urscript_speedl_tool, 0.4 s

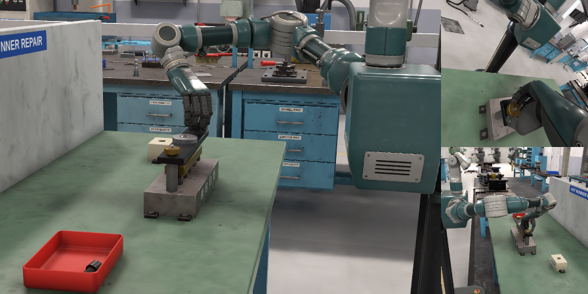R -52 309 1472, 0 100 -1, 66 -1 -75, 23, tips 14 28 124, 21 67 125, 3 66 125, -12 61 122, -27 63 110. Base. Camera 450, 1 24 97, 100 -2 0

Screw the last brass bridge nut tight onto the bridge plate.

speedl(in_tool([0.000, 0.003, -0.001, 0.01, 0.01, 2.07]), a=5)
rq_move(233)
set_thumb([0.000, 0.000, 0.000])
set_index([0.001, -0.003, -0.002])
set_middle([0.000, 0.000, 0.000])
set_ring([0.000, 0.000, 0.000])
set_little([0.000, 0.000, 0.000])
set_base([0.000, 0.000, 0.000])
